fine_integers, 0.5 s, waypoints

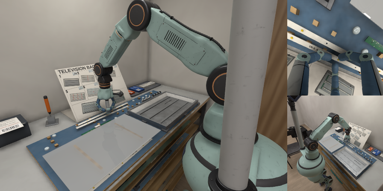R 563 22 23, 0 0 -100, 1 100 0, 19, tips 0 -18 133, 15 9 133, -15 9 133. Base. Camera -83 498 440, 58 -73 -37, -78 -62 1
56270,2153,2336,-133,-31373,1,1933,0,-1817,13276,1508,867,13279,-1512,867,13280,0,0,0

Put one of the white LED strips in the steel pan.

56274,2129,1382,2,-31387,7,1977,0,-1837,13289,1537,874,13295,-1540,872,13296,-3,-20,1
